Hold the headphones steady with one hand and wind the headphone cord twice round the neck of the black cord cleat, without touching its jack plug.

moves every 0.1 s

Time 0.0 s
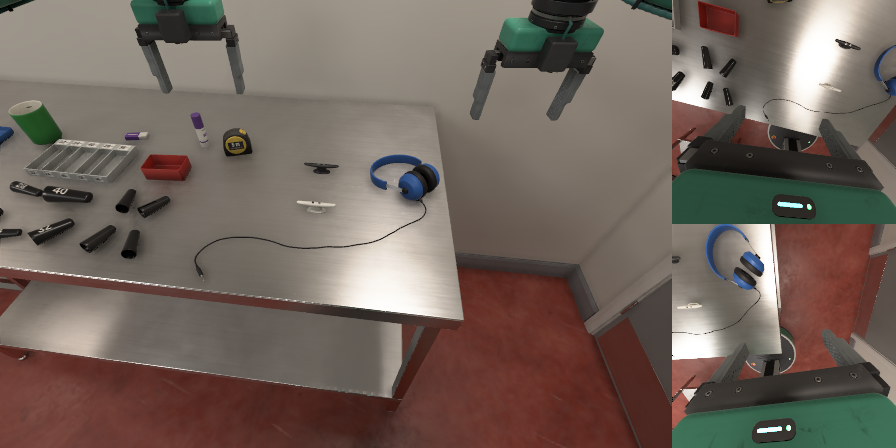C548 R572569369500600500600500498110e633527300 L447564382500600500600500499110e386524312

R500499499500500500478 L500499499500500500460
R499501501500501501500 L499502497500494500460
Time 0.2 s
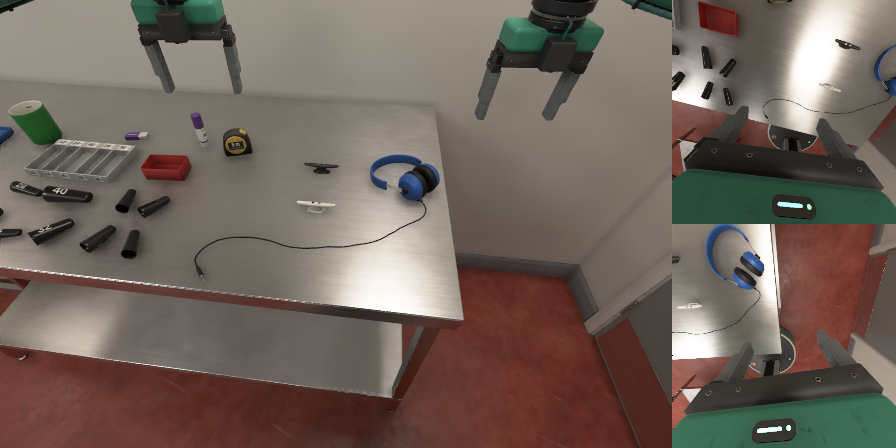C548 R572569369499600500600501498088e633527300 L447564382500600500600500500090e386524312

R498504505499503502500 L498506494500483500460
R498507509498505503500 L496511491500471500475
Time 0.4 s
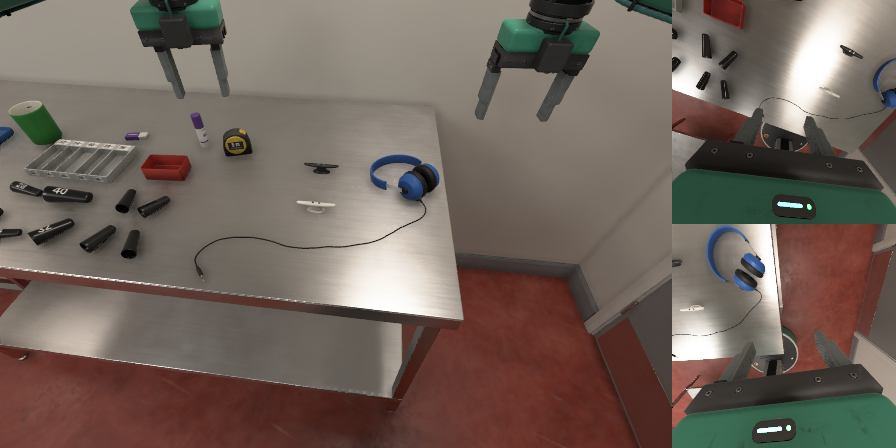C548 R572570371497600499600502495088e633528301 L447565381500600500599500516055e385524312

R497510512497507505500 L495514489500462500500
R496512514497507506500 L495516488500457500500e491501494
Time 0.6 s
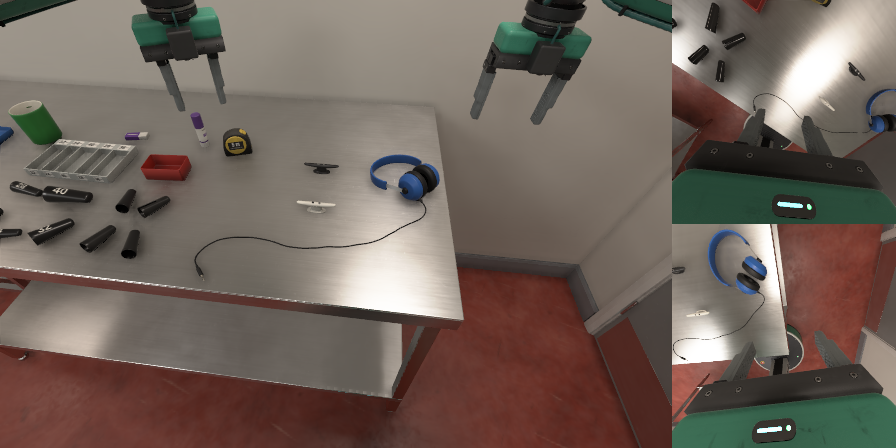C548 R571573374493600496599506490088e632529303 L446569378499600500589501545055e383525310

R497512515497508505500 L495517487500455500500e491500493
R497512515497508505500 L495517487500455500500e491501493
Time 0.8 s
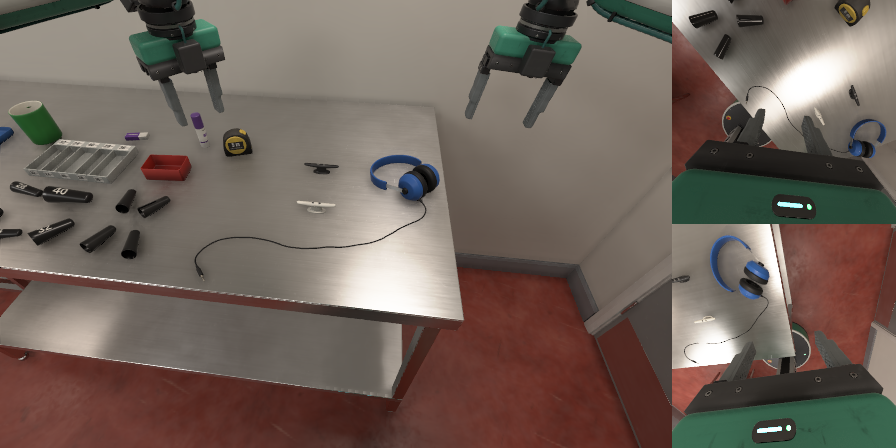C548 R571576377489599494598510484088e630531305 L444573376499600500569501572055e381525309

R497512515497508506500 L494517487500454500500e492502494
R497512515498508506500 L495516487500455500500e492501494
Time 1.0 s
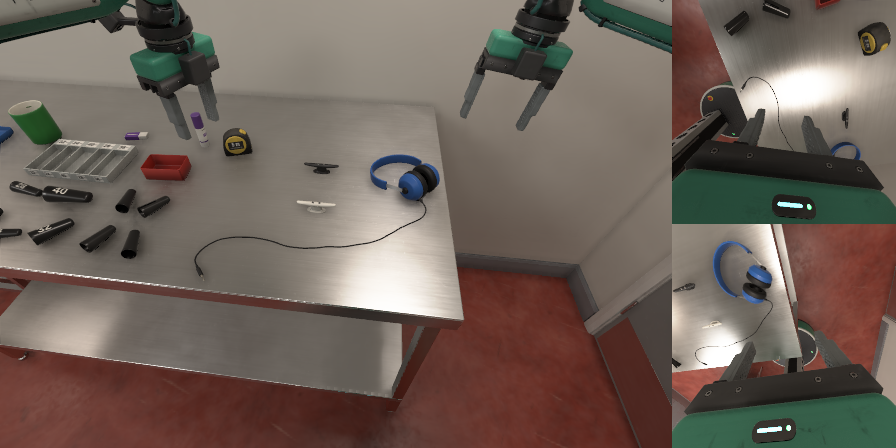C548 R570578381484599493597514478088e629533307 L443577373499600500541500591055e379525307

R497512514498508505500 L495516487500455500500e492502494
R496512514497507505500 L495516488500455500500e493502495
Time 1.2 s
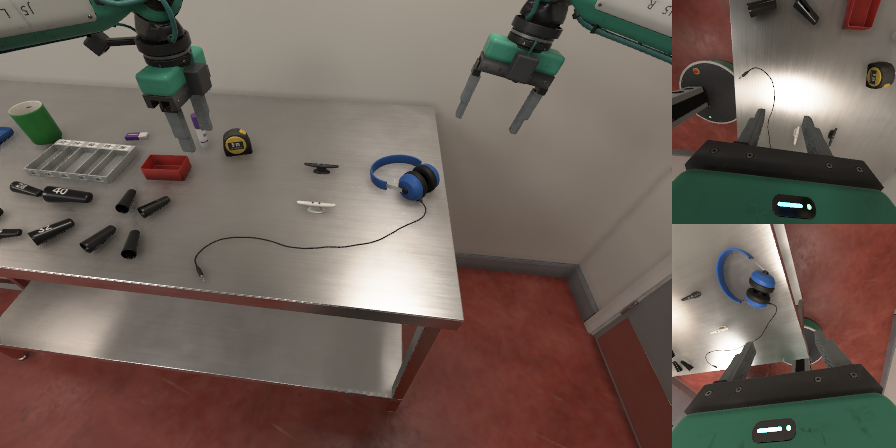C548 R569581384481598492595516472088e628535308 L442581371499600500509500600055e377525305

R496513515497507506500 L495516488500455499500e494501495
R497513515497508506500 L495516488500455500500
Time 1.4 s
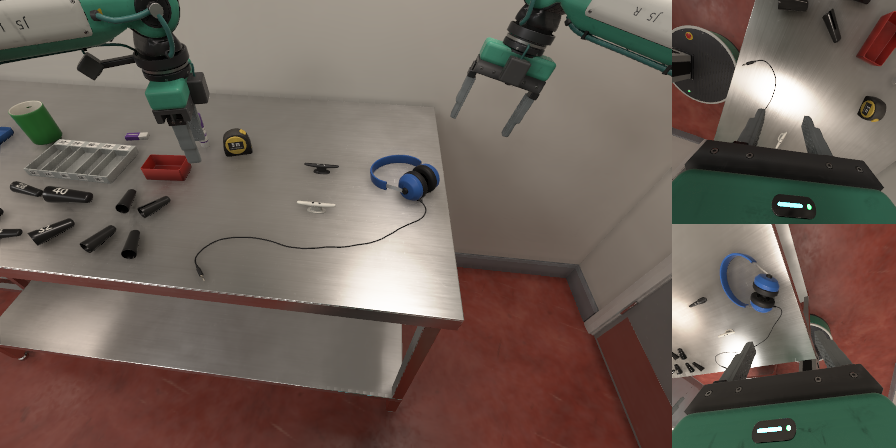C548 R569585388475596490592520466088e626537310 L441585368500600500475500597055e375525303

R497513514497508505500 L495516488500455500500
R497512514497508505500 L495516488500455500500
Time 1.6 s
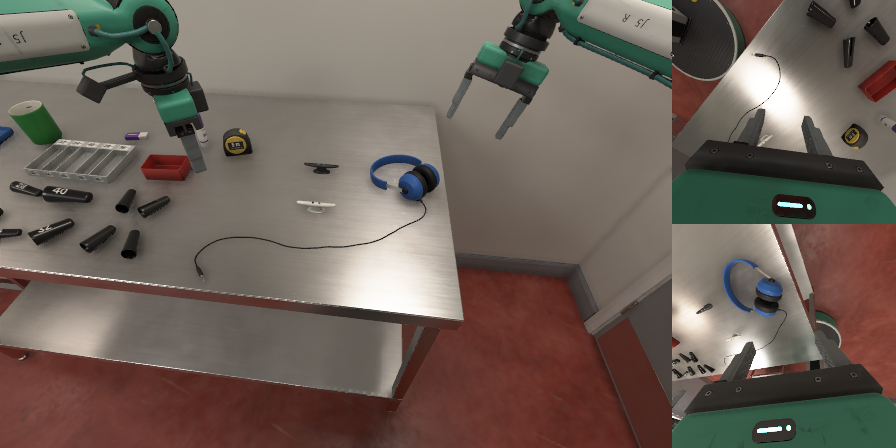C548 R568587391471595489589522460088e624540312 L440588366500600500444500583055e373525302

R497513514498508506500 L495516488500455500500e495500495
R496514513498508506500 L496516488500455500500e496500496
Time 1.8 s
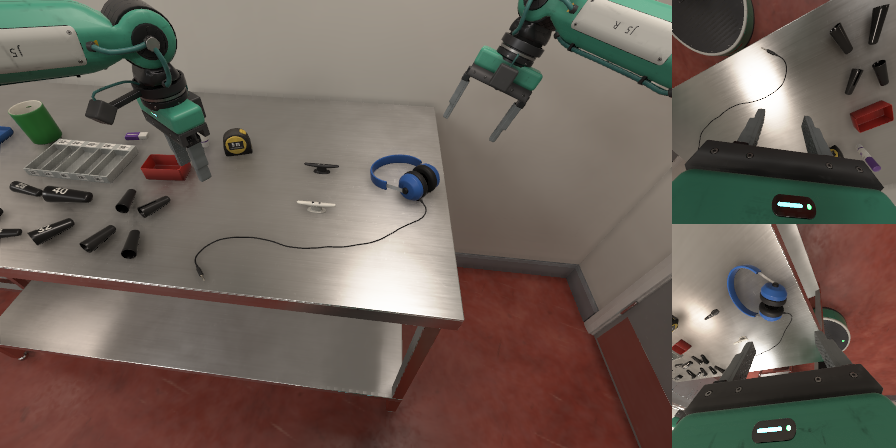C548 R567590394466594490585526454088e623542314 L439592364500600500420500560055e372525301

R497515512497508505500 L495516487500454500500e496500496
R497514512497508505500 L495518487500454500500e496501496
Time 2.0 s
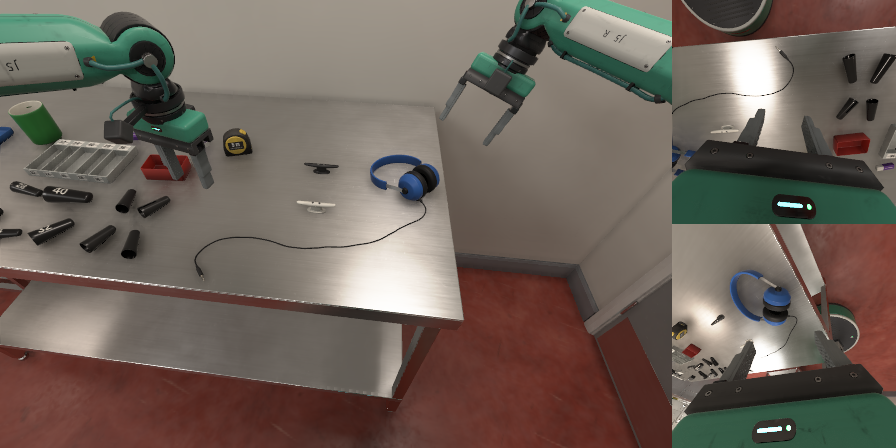C548 R567594397462592489581527448088e621545316 L438596361500600500404500529055e371525299

R496515511497508506500 L495517488500455500500e497501497
R496516510497508506500 L495516489500456500500e497502498
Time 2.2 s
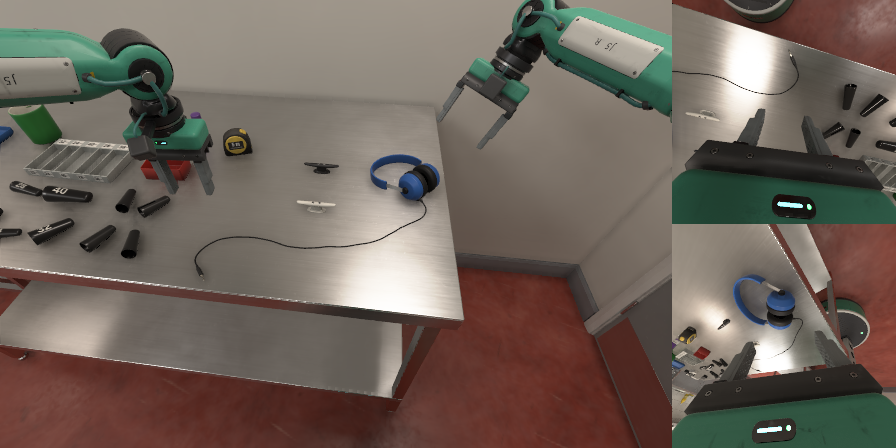C548 R566597400457590489577530443088e619547317 L437600359500600500400500496055e370525298

R496517508497508506500 L495516489500455500500e497502498
R496518505498508505500 L496517488500455500500e498501498
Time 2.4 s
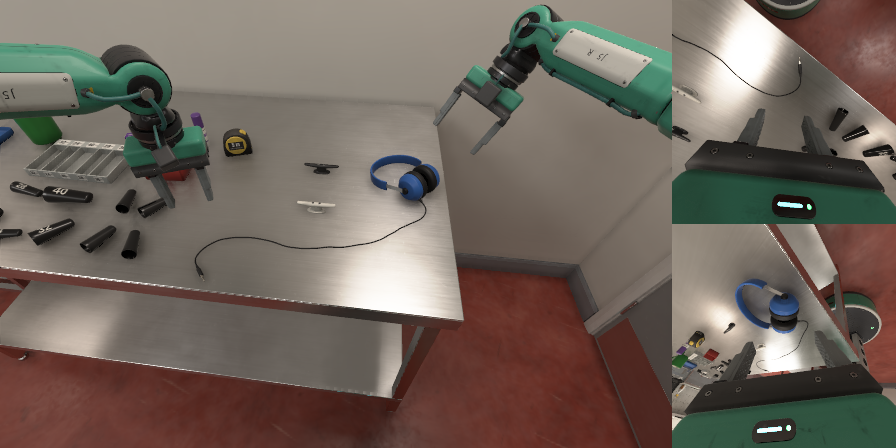C548 R565602402453588490572531438088e618550318 L436604357500600500407500462055e368526297

R496519503498507505500 L496517489500455500500
R497519501497507506500 L496517489499455500500e495512500
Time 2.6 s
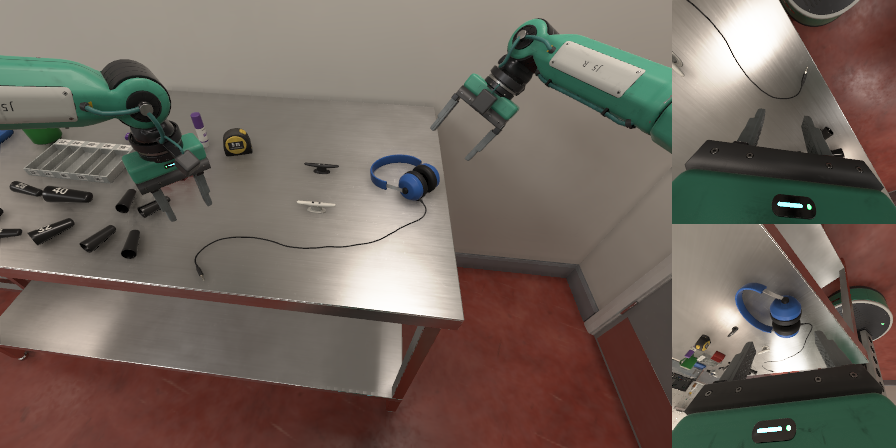C548 R564606403449586491567533433088e618553318 L435608355500600500425500434055e368526296

R497519500497508506500 L495518490499455500500e493517500
R497517499497507505500 L495518491500455500500e496511500
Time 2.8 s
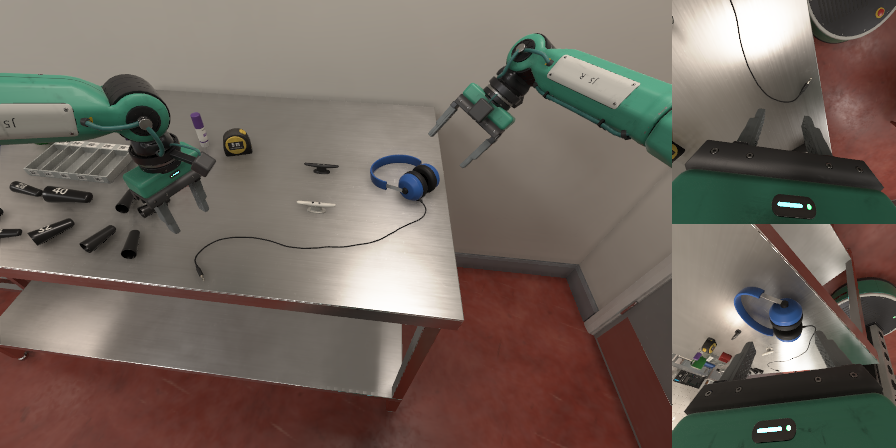C548 R563610403445583492562534429088e619557318 L434612353500600500451500413055e366529295

R498513498498506504500 L496519492500454500500e498508501
R499507498 L497519495500455500500e497517503
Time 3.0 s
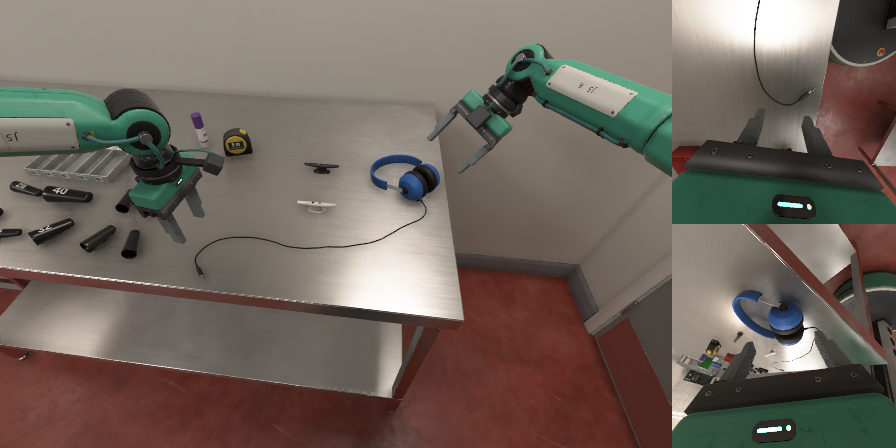C548 R563613403443582493558534426088e620559317 L433616352500600500483500401055e365531295

R500502499 L498520498500455500500
R499500499500500500500 L498518501500460500500
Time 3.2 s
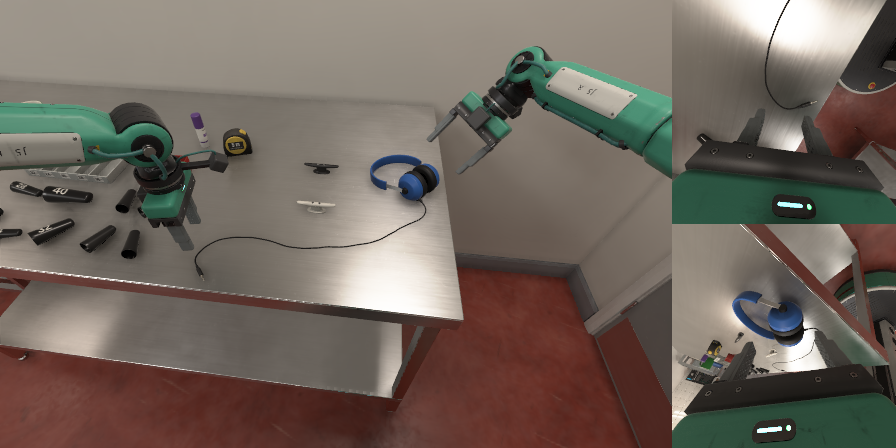C548 R563613403443582493558534426088e620559317 L433621352500600500516500401055e364535296

L500514503500468500500
L501508501500481500500
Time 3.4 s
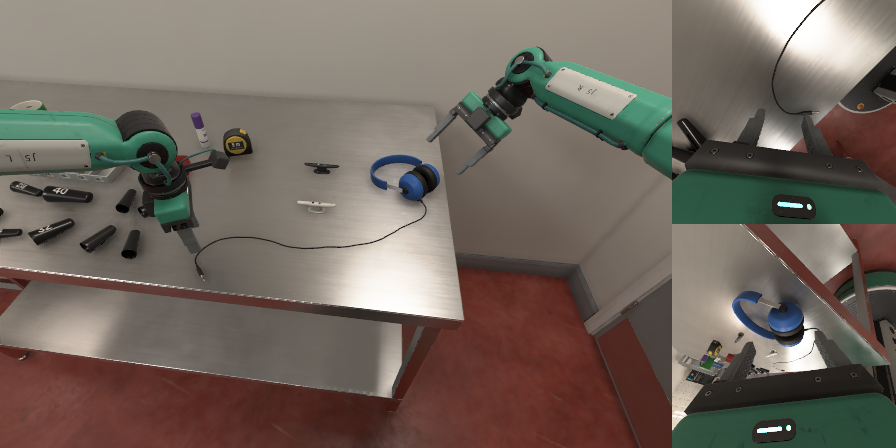C548 R563613403442581493558534426088e620560317 L433624352500600500536500407055e365536297

L500502500500492500500
hold
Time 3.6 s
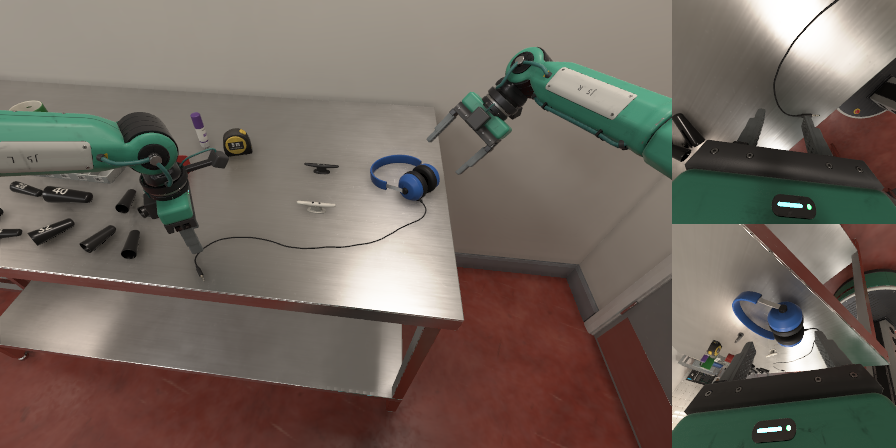C548 R563613403442581493558534426088e620560317 L433624353500600500540500408055e365537297

hold
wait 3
R500498498 L500498498
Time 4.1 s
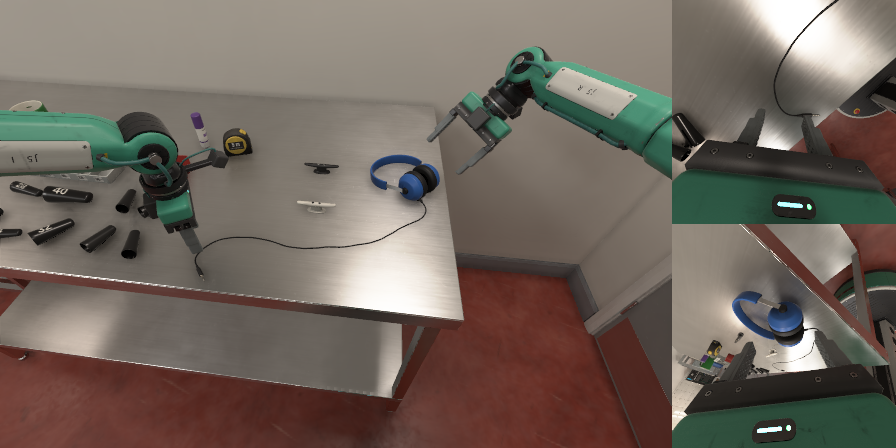C548 R563613403442581493558534426088e620560317 L433624353500600500539500408055e365537297

R500498497
hold
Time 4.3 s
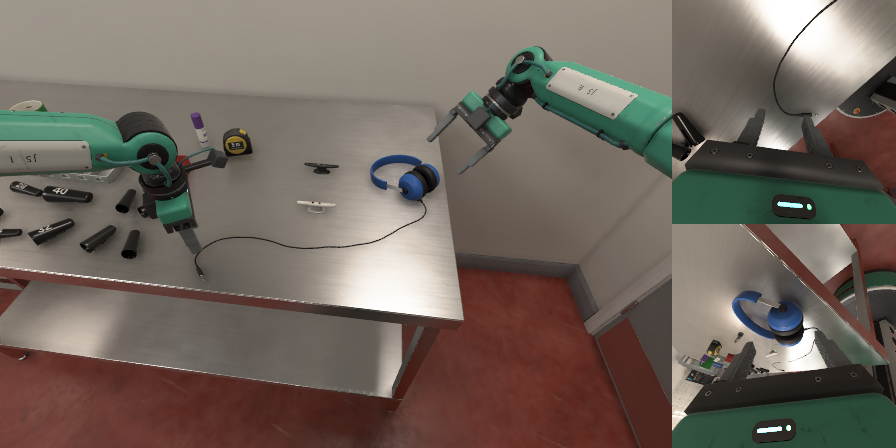C548 R563613402443581493558534426088e620559317 L433624352500600500539500408055e365537297

L501499499
hold
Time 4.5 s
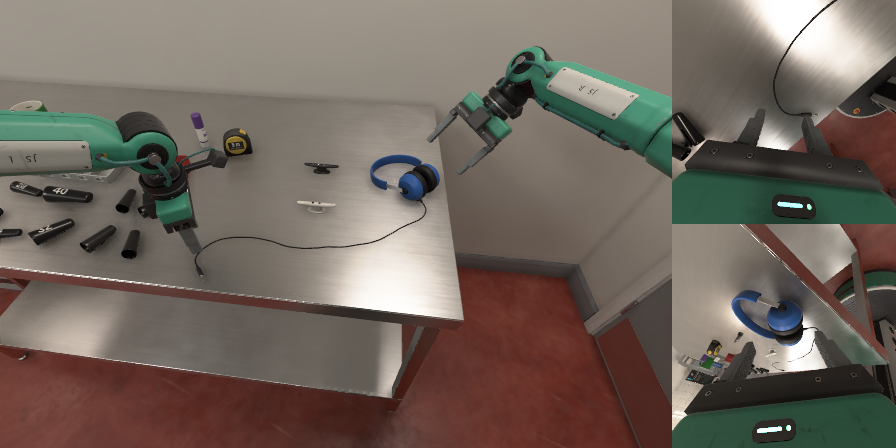C548 R563613402443582493558534426088e620559317 L433624352500600500539500408055e365537297

R500501499 L500500499500500500469
R499505500 L500503501
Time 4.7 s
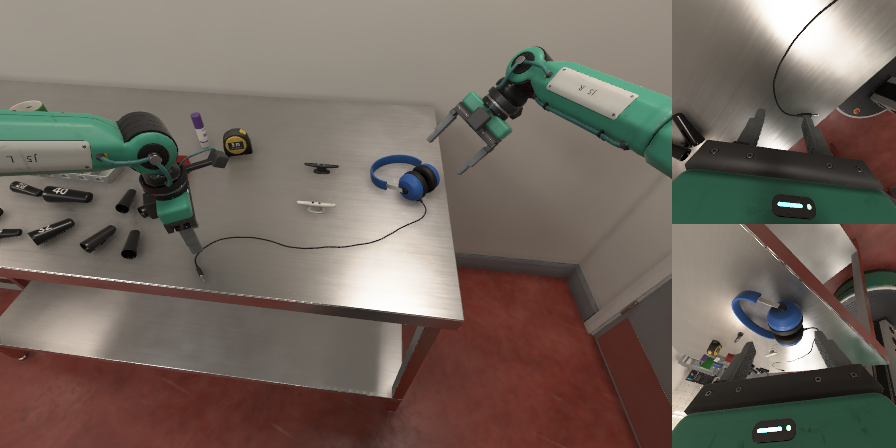C548 R563613402442581493558534426088e620560317 L433624352500600500539500408046e365537297

R498509500500501500500 L500507503500499500500
R497514501 L500512504500498500500
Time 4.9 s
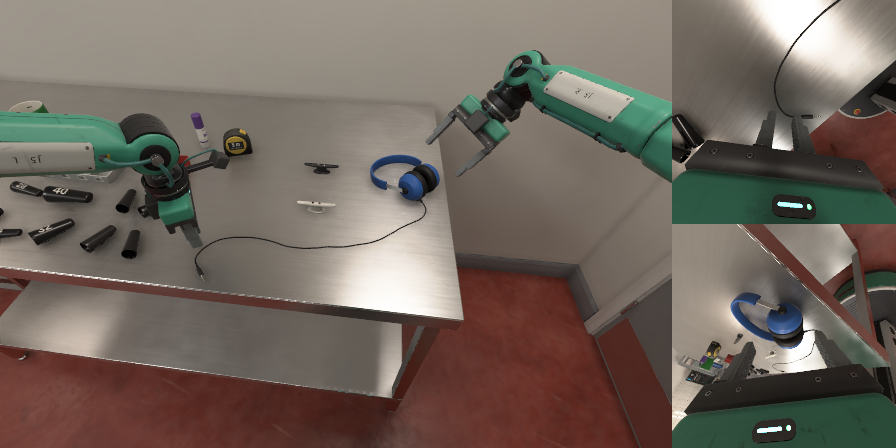C548 R562615403442581493557534426088e620561317 L433625353500600500540500408024e365537298

R496518501500501500500 L500514504500498500500
R494519500500501500500 L500515504500498500500
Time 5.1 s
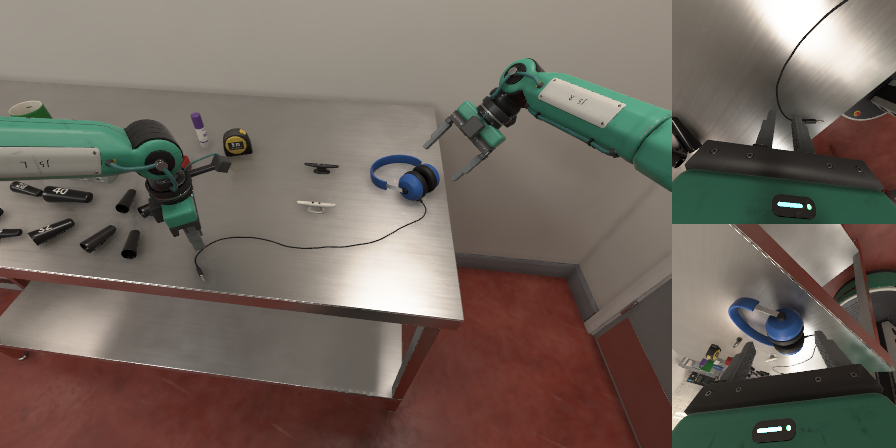C548 R562619403442581493557534425088e619563318 L433629354500600500541500409024e366539299

R492519499500501500500 L499515503500498500500
R490517498 L500513501e506503507
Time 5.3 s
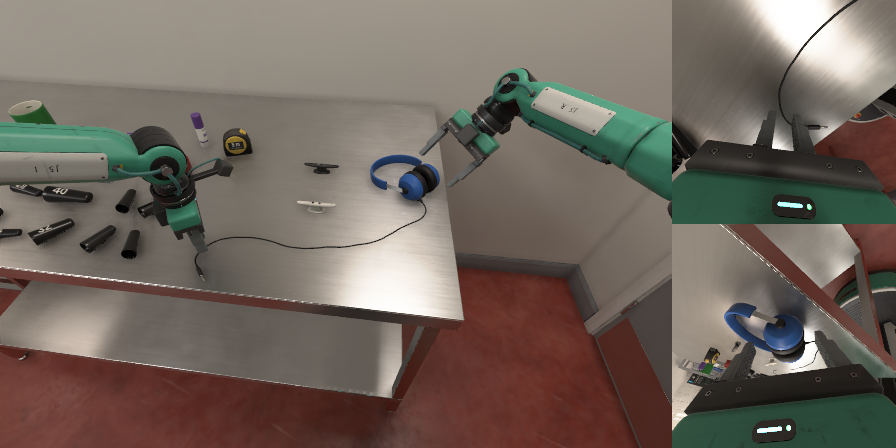C548 R560624403442581494556534425088e618565318 L432632355500600500543500410024e367540300

R489515498 L500509499500499500500
R491512498 L500504499
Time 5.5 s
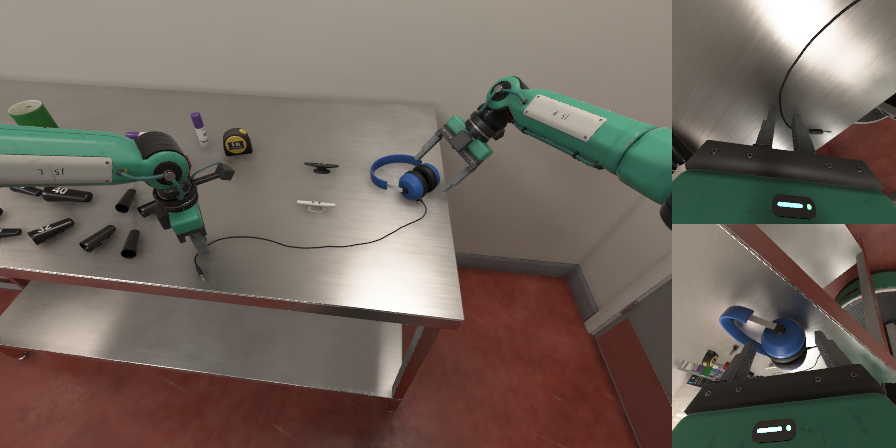C548 R557627403442581493556534425088e617567319 L433634355500600500543500410024e368540301

R493509498e493503503
hold
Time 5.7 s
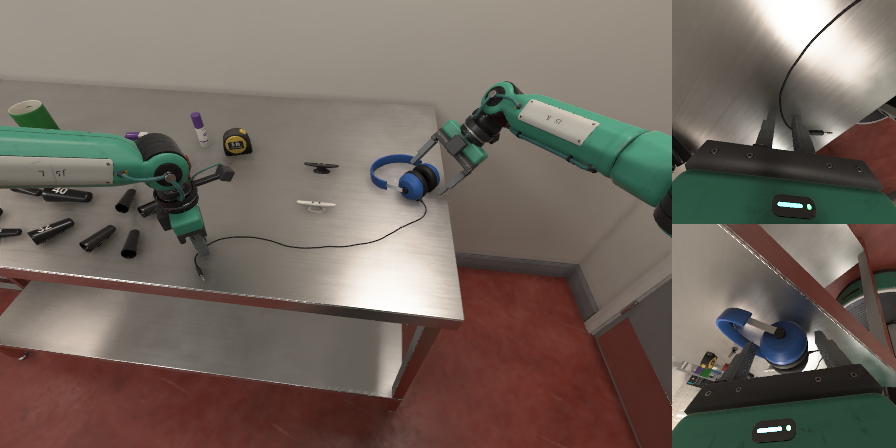C548 R556630403442582494556534425088e616567319 L432635355500600500544500410024e368540301

hold
R500499499500501500460
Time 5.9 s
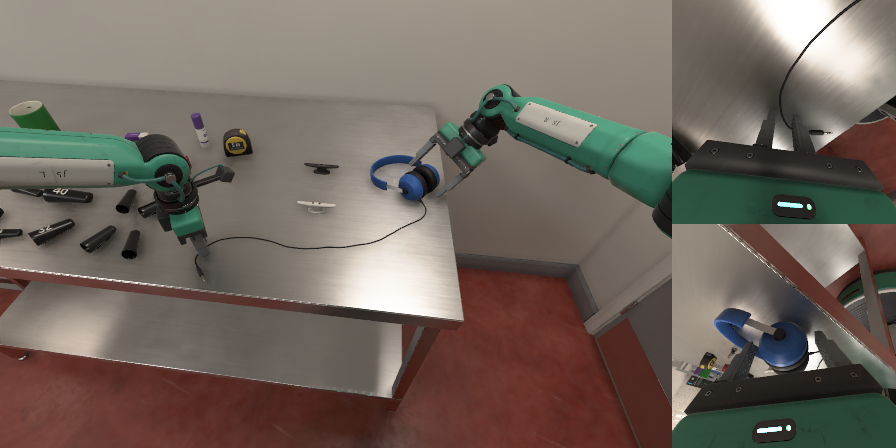C548 R556630403442582494556534425088e616567319 L432635355500600500544500410024e368540301

R500499499500501500460
R500499499500500500460
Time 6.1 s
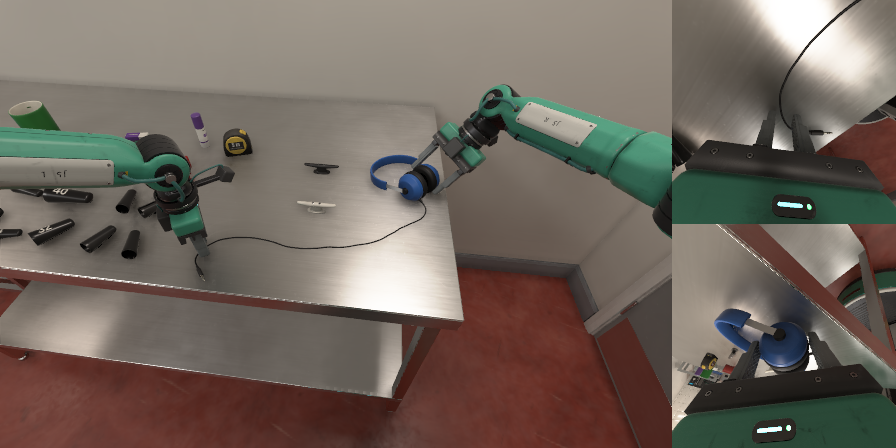C548 R556630403442582494556534424070e616567319 L432635355500600500544500410024e368540301

R501499499500499500490
R501499499500500500490
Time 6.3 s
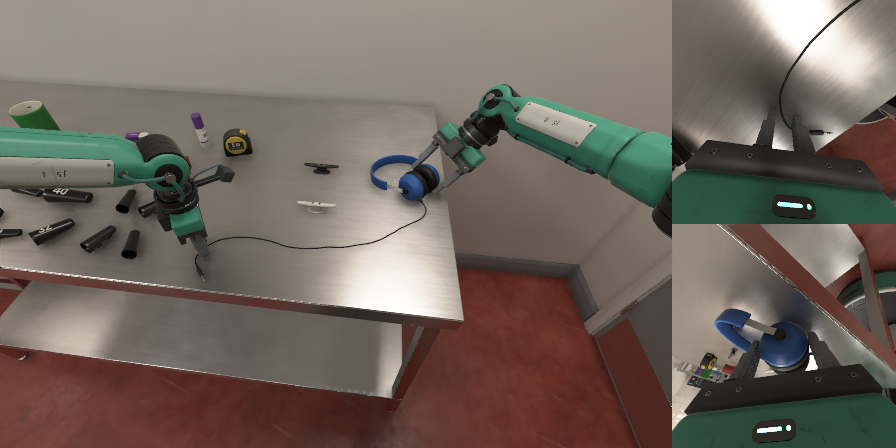C548 R556630403442582494556534425069e616568319 L433635355500600500544500410024e368540301

R500499498500500500490
hold
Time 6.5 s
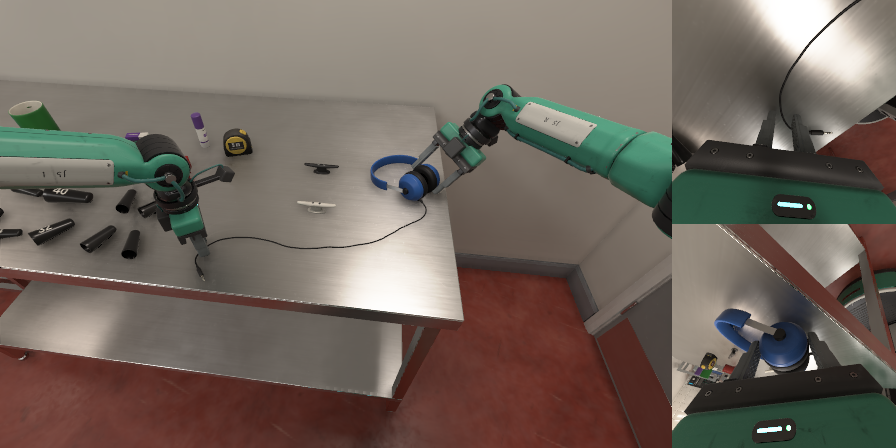C548 R556630403442582494556534425069e616568319 L432635355500600500544500410024e368540301

hold
R500499499
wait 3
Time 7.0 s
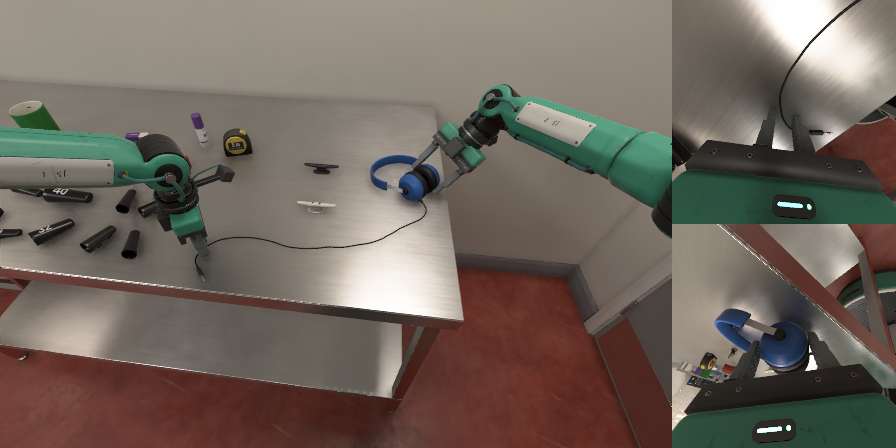C548 R556630403442582494556534425069e616568319 L432635355500600500544500410024e368540301

L500501499
L500503499
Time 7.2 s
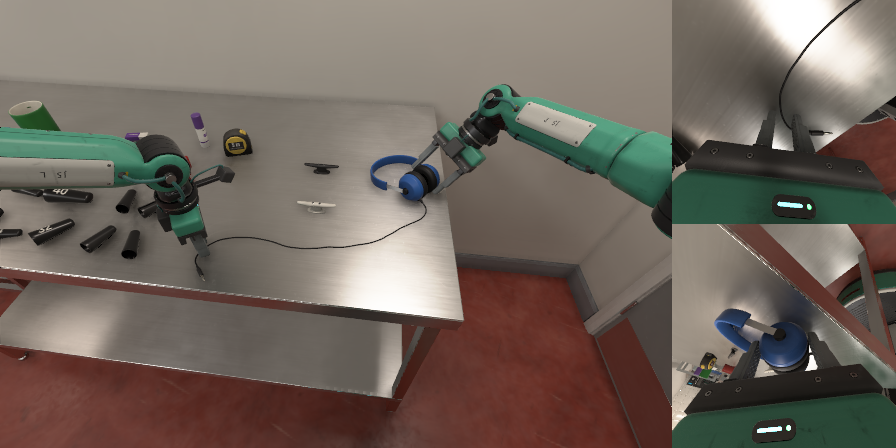C548 R556630403442582494556534425069e616568319 L432636355500600500544500410024e368541301

L500505499
L500505499
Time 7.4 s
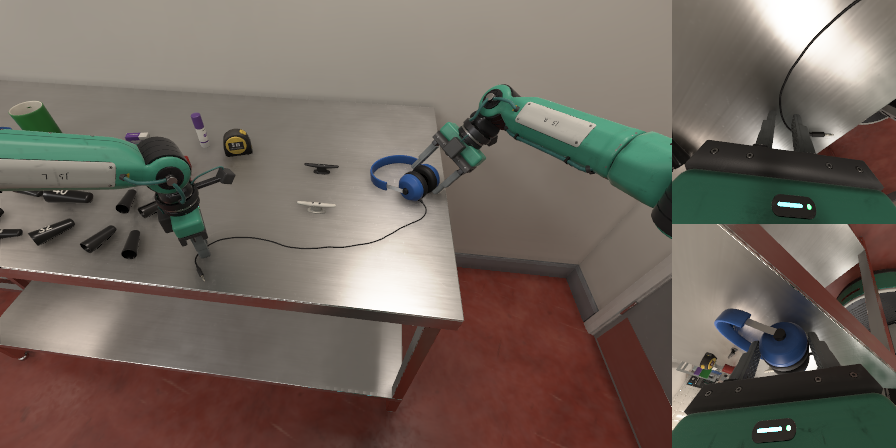C548 R556631403442582494556534425069e616568319 L432636356500600500544500410023e368541302

L500499499
hold
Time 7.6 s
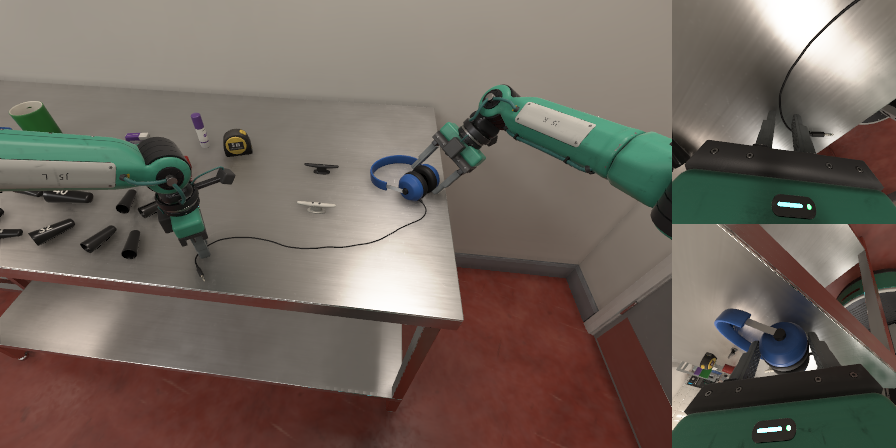C548 R556630403442581494556534425069e616568319 L432636356500600500544500410024e368541302

hold
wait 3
L500499499500500500476
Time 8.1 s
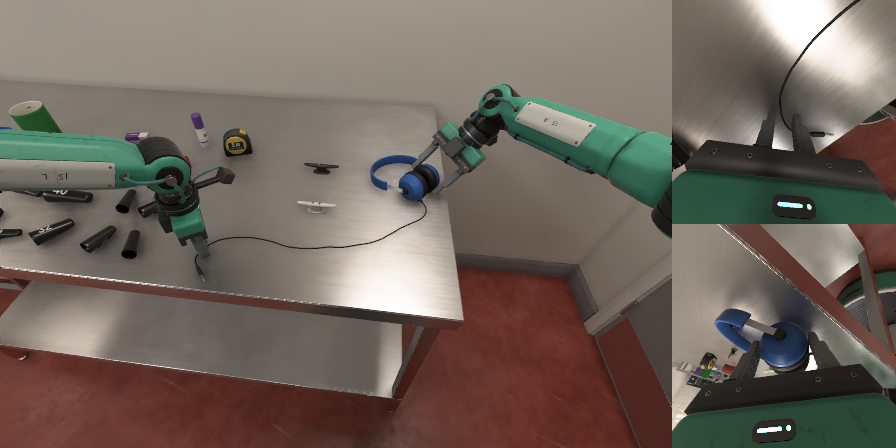C548 R556630403442582494556534425069e616568319 L432636355500600500544500410024e368541302

hold
hold
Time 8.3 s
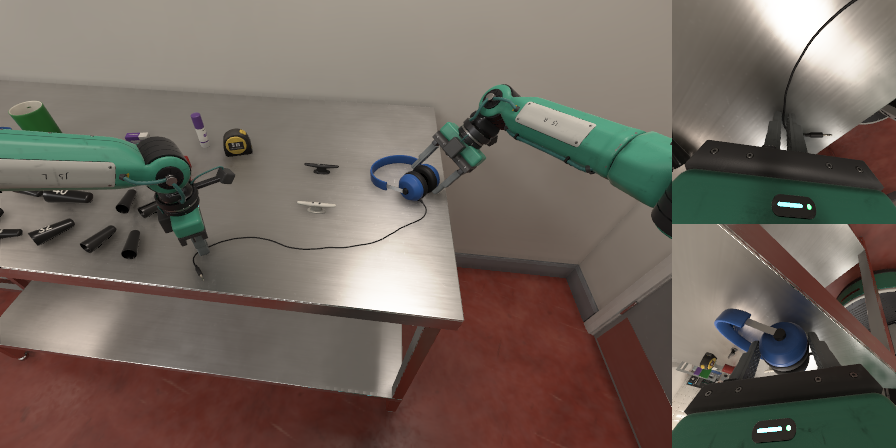C548 R556630403442582494556534425069e616568319 L432636355500600500544500410001e368541302

hold
hold
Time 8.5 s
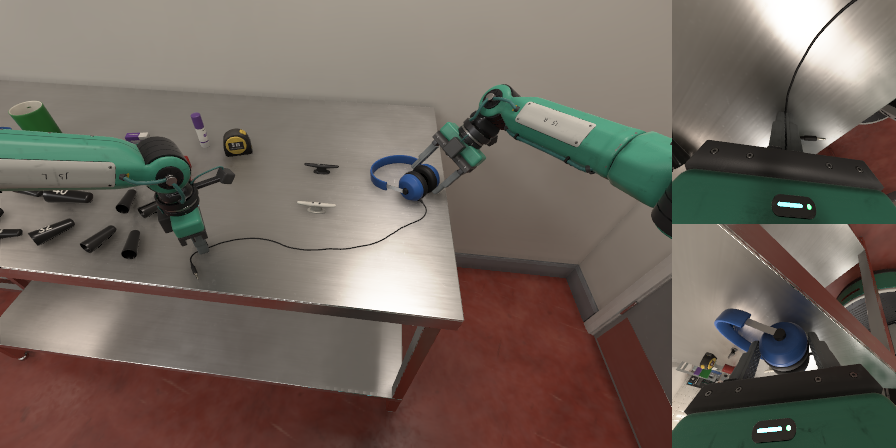C548 R556630403442582494556534425069e616568319 L432636355500600500544500410001e368541302

hold
hold
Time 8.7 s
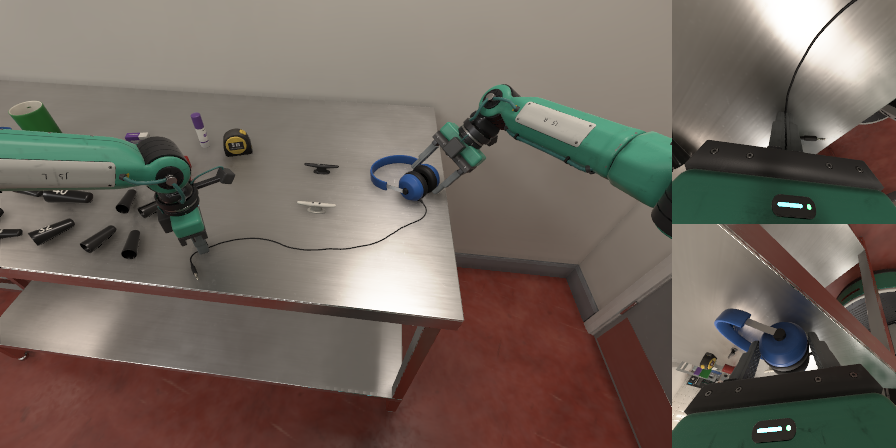C548 R556630403442582494556534425069e616568319 L432636355500600500544500410001e368541302

hold
L501485499501501500500
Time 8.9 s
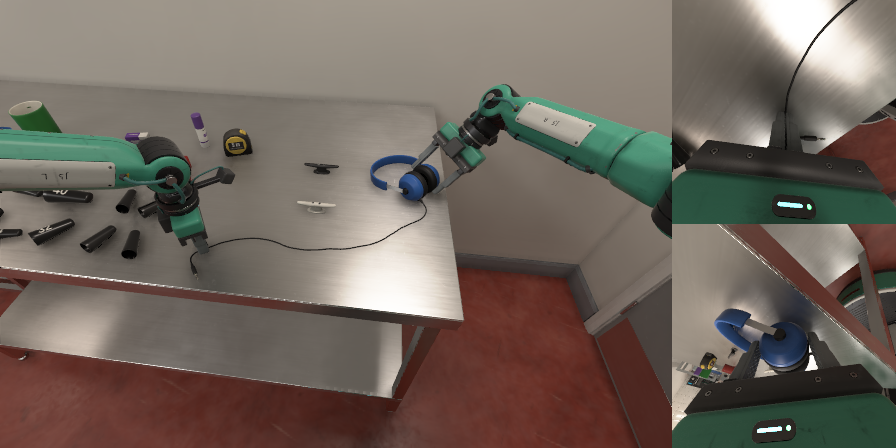C548 R556630403442582494556534425069e616568319 L432636355500600500544500410001e368541302

L501469500501502500500
L503454501500504500500
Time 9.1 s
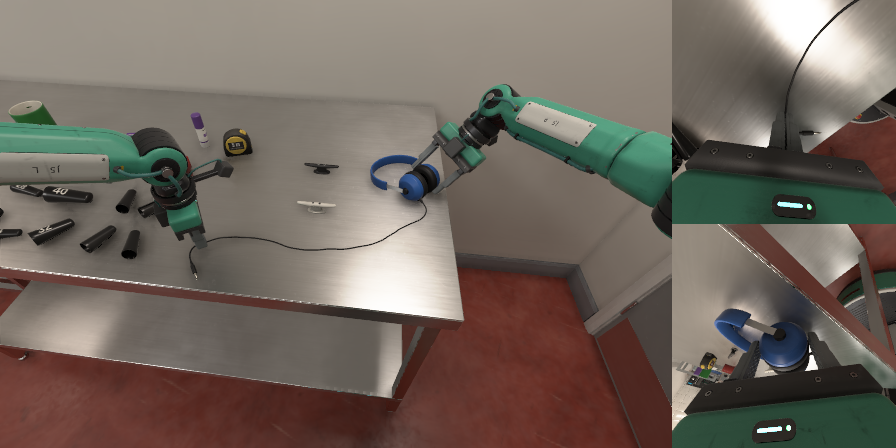C548 R556630403442582494556534425069e616568319 L433630355500600500542500409001e367539300

L506445502500505500500
L510441503500505500500e506476498
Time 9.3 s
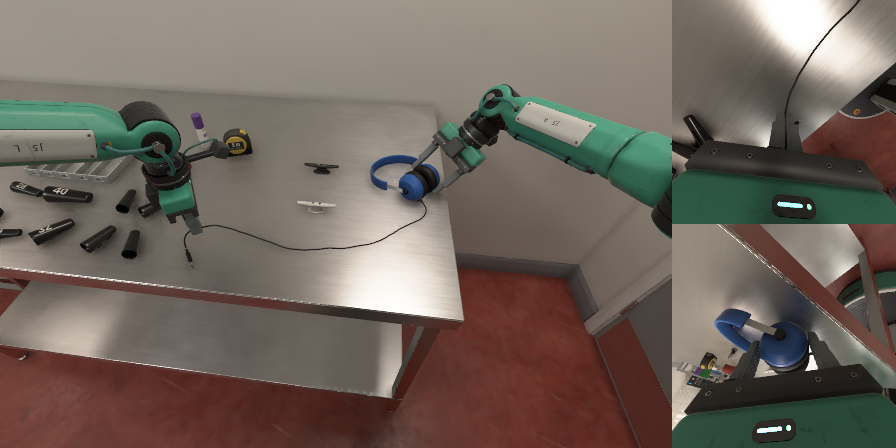C548 R556630403442582494556534425069e616568319 L434618356500600500539500408001e366535298

L513442505500505500500e510474501
L516442508500505500500
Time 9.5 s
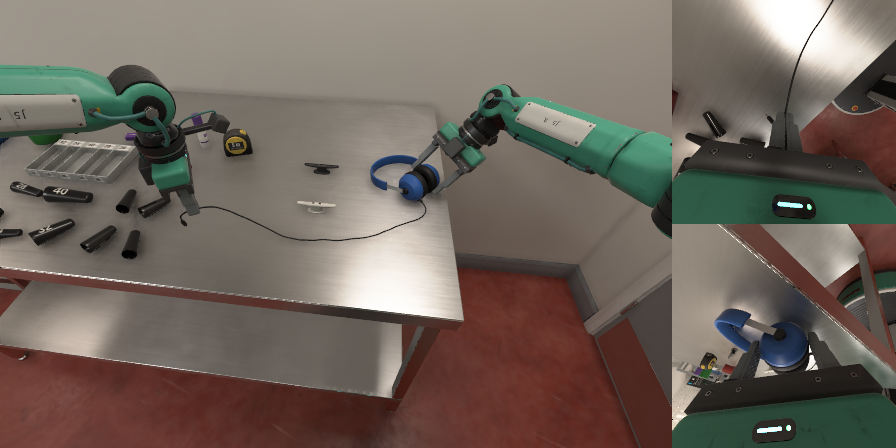C548 R556631403442582494556534425069e616568319 L436606357500600500535500406001e368529297

L518444510500505500500
L519444512501506500500
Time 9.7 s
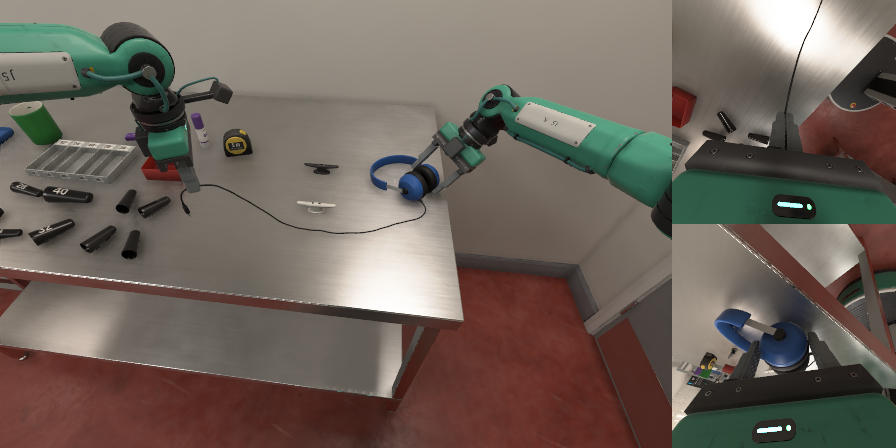C548 R556631403442582494556534425069e616568319 L440594359500600500532500405001e371524298

L520444514502506500500
L520448517503505500500
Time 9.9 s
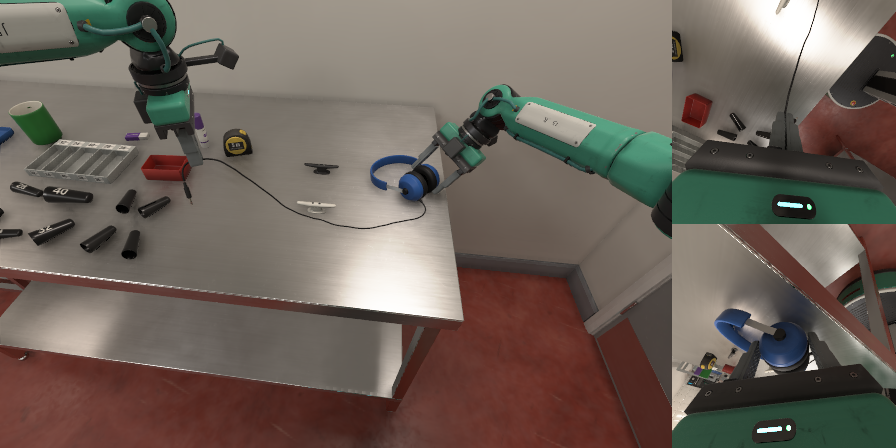C548 R556631403442581494556534425069e616568319 L444582363500600502527502404001e374520300

L520450523504505500500e527478512
L517455531503505500500
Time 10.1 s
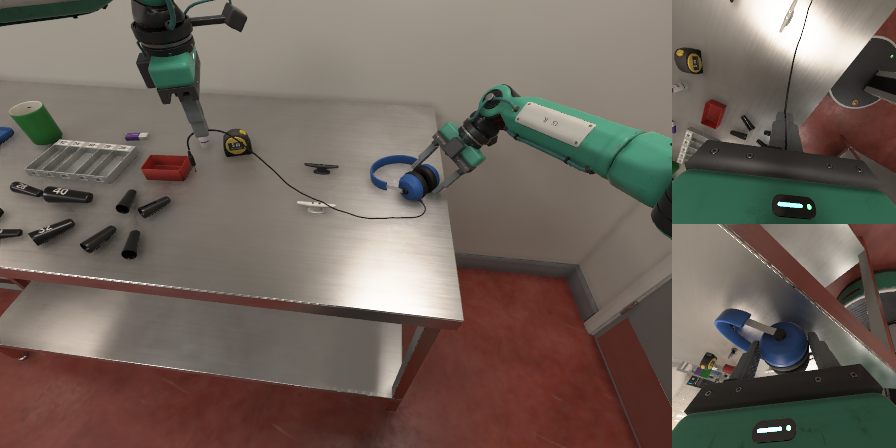C548 R556631403442582494556534425069e616568319 L449571368500600504524504403001e379515302

L515460539503505500500
L512469547502505500500
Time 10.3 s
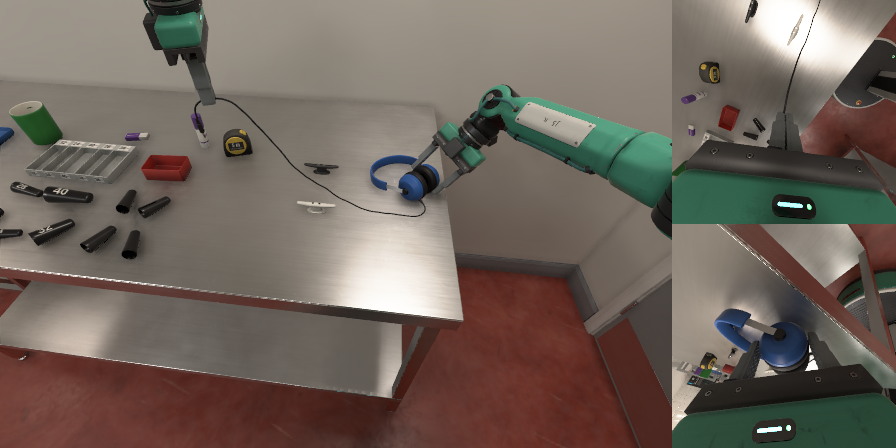C548 R555631403442581494556534425069e616568319 L452562376501600506520506402001e386512306

L508479552501505501500
L505492556500505501500
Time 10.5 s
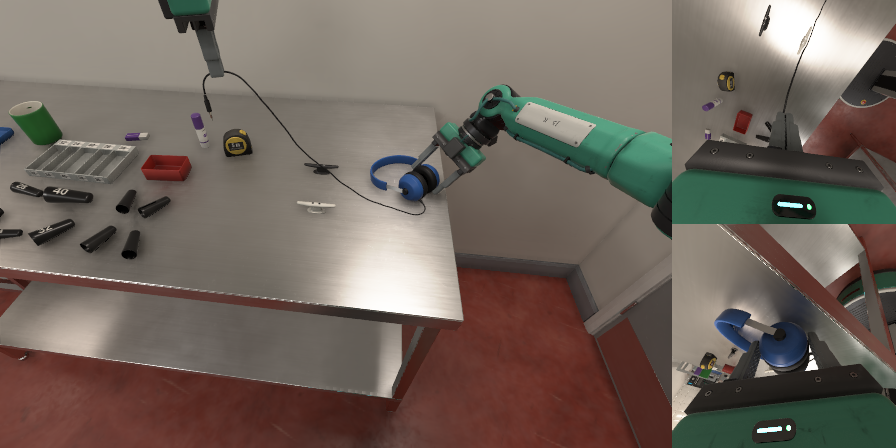C548 R556631403442581494556534425069e616568319 L454557387501600506516506401001e395512311

L502502558500505501500
L498514556501505501500
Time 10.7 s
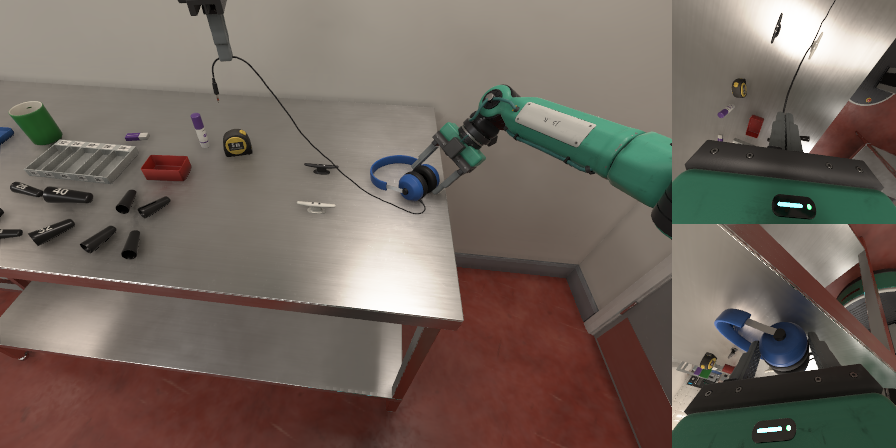C548 R555631403442581494556534425069e616568319 L455557400501600505512505401001e405515318

L495523553502505501500
L491533548504505500500
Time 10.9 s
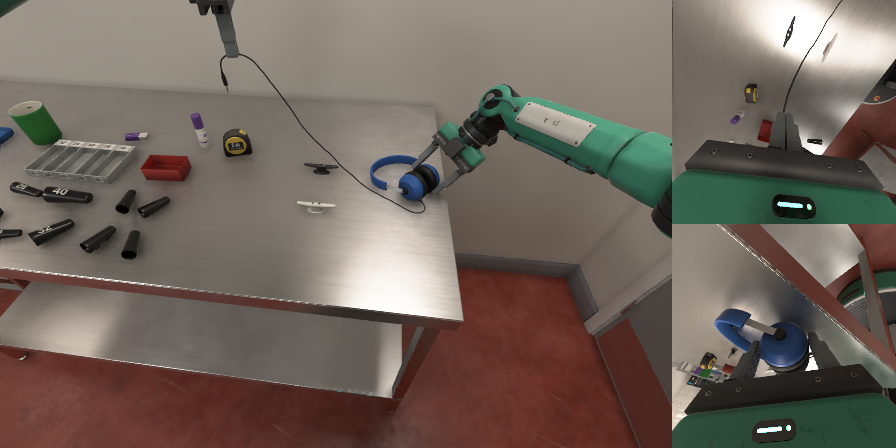C548 R555631403442581494556534425069e616568319 L454561412501600505508505400001e415520324

L488540541506505500500
L483546532506505501500
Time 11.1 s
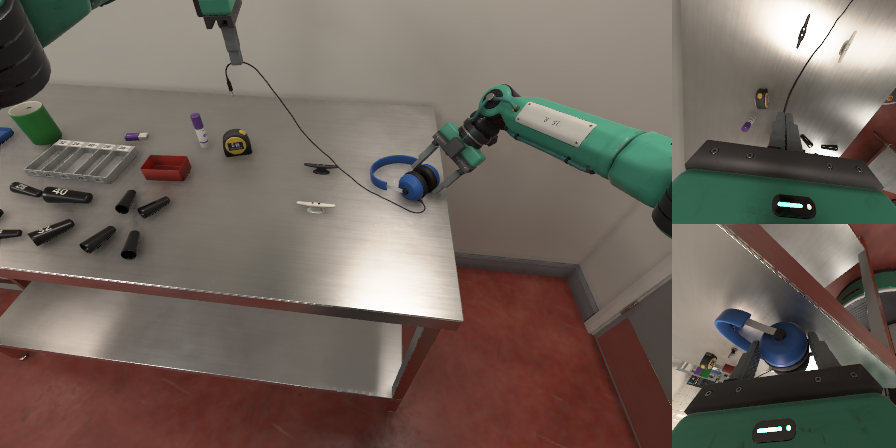C548 R555631402442581493556534425069e616568319 L452569421501600509504509400001e421527328

L480551523505505502500
L478554514503505502500
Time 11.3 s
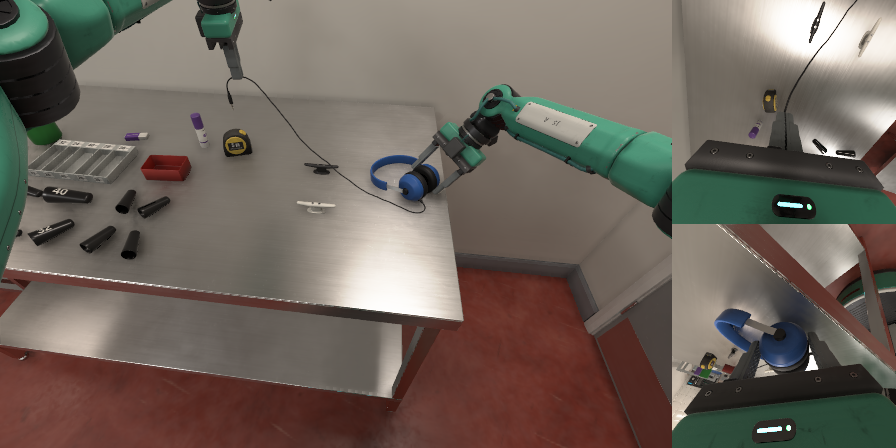C548 R555631402442581494556534425069e616567319 L448580427501599512500512401001e422533330

L478557505501505501500
L483554489498505501500
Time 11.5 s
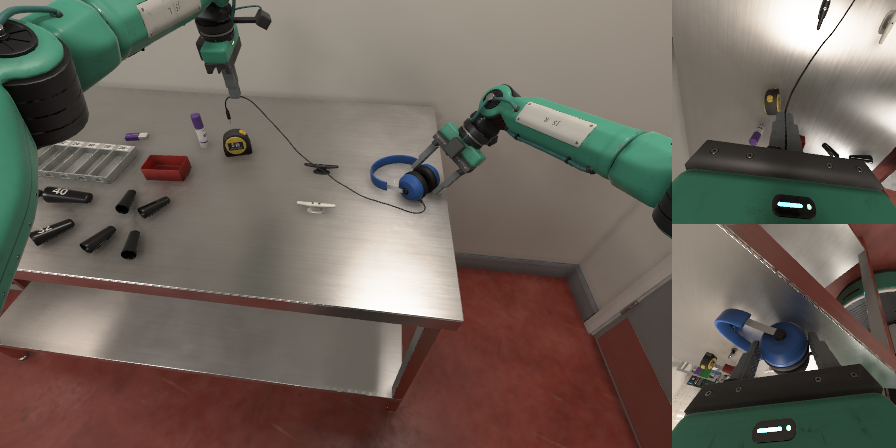C548 R555631402442581494556534425069e616567319 L443592428500599512496512401001e420540331

L491547474495505501500
L500536460493505500500e471506493
